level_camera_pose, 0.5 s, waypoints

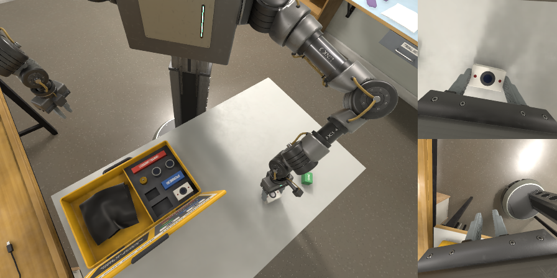R -506 726 483, 0 100 0, 40 0 92, 24. L 332 839 204, 12 96 -27, -92 0 -40, 68. Camera 875, 8 88 47, 100 -9 0
R373681371500600500540500592024 L583710301512596473408500460068

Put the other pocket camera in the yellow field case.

L581699299512596473408500460058
